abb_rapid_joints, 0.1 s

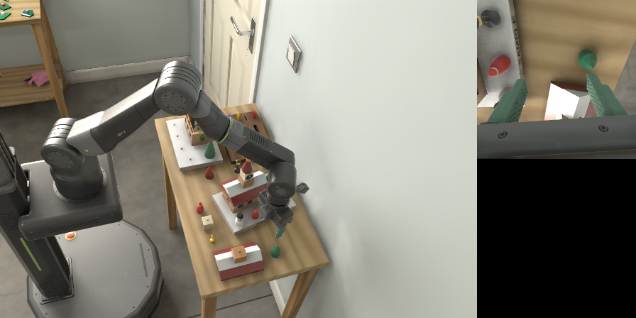R joints 24 57 63 0 61 -40, 600 -313 102, 0 1 -100, 26 -96 -1, 70. Torso joints 471. Base. Camera 210 -938 1273, 24 59 -77, 95 -30 7
MoveAbsJ [24.2,56.9,62.8,0.2,60.5,-39.6], vmax, fine, tool0;
g_MoveTo 69.8;
Set_torso [471.2];
Set_base [0.0,0.0,0.0];

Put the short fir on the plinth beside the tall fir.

MoveAbsJ [26.5,60.8,57.9,0.2,61.6,-41.9], vmax, fine, tool0;
g_MoveTo 48.8;
Set_base [0.1,-0.1,0.0];
